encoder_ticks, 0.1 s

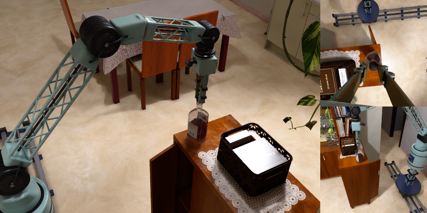R joints -1 38 69 0 73 -165, 930 23 1340, 0 0 -100, 24 97 0, 34. Torso joints 265. Camera 166 -1056 2344, 35 69 -63, 89 -45 0
2032,2484,2832,2050,2877,171,34,265

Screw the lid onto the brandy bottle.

2032,2485,2837,2050,2870,171,24,265
